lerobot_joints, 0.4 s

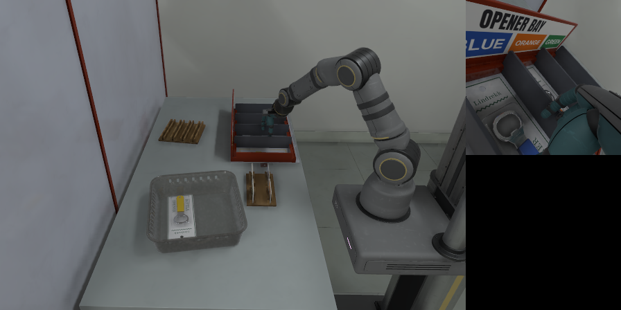R joints 30 28 -25 106 13 13 16, 372 -399 45, 12 6 -99, 28 -96 -2, 40, tips 13 4 104, 13 74 106, 5 38 53. Torso joints 533. Base. Camera 485 791 731, 1 -83 -55, -100 -1 0
{"j1.pos": 30.1, "j2.pos": 28.0, "j3.pos": -25.1, "j4.pos": 106.2, "j5.pos": 12.7, "j6.pos": 12.7, "j7.pos": 16.1, "grip.pos": 50, "thumb_x.pos": 12.8, "thumb_y.pos": 3.8, "thumb_z.pos": 104.4, "index_x.pos": 13.0, "index_y.pos": 74.5, "index_z.pos": 105.6, "middle_x.pos": 5.4, "middle_y.pos": 38.2, "middle_z.pos": 52.8, "t1.pos": 532.7, "forward.pos": 0.0, "left.pos": 0.0, "turn_left.pos": 0.0}

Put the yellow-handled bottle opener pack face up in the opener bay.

{"j1.pos": 23.9, "j2.pos": 15.8, "j3.pos": -27.7, "j4.pos": 104.1, "j5.pos": 7.9, "j6.pos": 25.4, "j7.pos": 13.8, "grip.pos": 57, "thumb_x.pos": 12.8, "thumb_y.pos": 0.3, "thumb_z.pos": 104.4, "index_x.pos": 13.0, "index_y.pos": 78.0, "index_z.pos": 105.6, "middle_x.pos": 5.4, "middle_y.pos": 37.6, "middle_z.pos": 59.7, "t1.pos": 532.6, "forward.pos": 0.0, "left.pos": 0.1, "turn_left.pos": 0.0}
